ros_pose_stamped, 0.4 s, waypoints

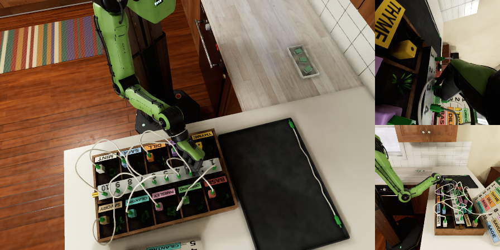R 590 -316 1034, 34 -60 -73, 89 45 5, 0, tips 11 38 123, 16 59 126, 7 45 63, -10 43 56. Base. Camera 766 -473 1934, -32 28 -90, 70 72 -2
pose: {position: {x: 0.5900, y: -0.3159, z: 1.0341}, orientation: {x: 0.495, y: 0.786, z: -0.173, w: 0.327}}
gripper: {position: 0.0000}
thumb: {thumb_x: 0.0114, thumb_y: 0.0381, thumb_z: 0.1232}
index: {index_x: 0.0156, index_y: 0.0591, index_z: 0.1258}
middle: {middle_x: 0.0066, middle_y: 0.0454, middle_z: 0.0630}
ring: {ring_x: -0.0105, ring_y: 0.0434, ring_z: 0.0555}
base: {forward: 0.0000, left: 0.0000, turn_left: 0.000}

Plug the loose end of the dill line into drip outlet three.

pose: {position: {x: 0.5891, y: -0.3153, z: 1.0366}, orientation: {x: 0.494, y: 0.790, z: -0.178, w: 0.316}}
gripper: {position: 0.0003}
thumb: {thumb_x: 0.0188, thumb_y: 0.0655, thumb_z: 0.1100}
index: {index_x: 0.0219, index_y: 0.0272, index_z: 0.1098}
middle: {middle_x: 0.0066, middle_y: 0.0454, middle_z: 0.0629}
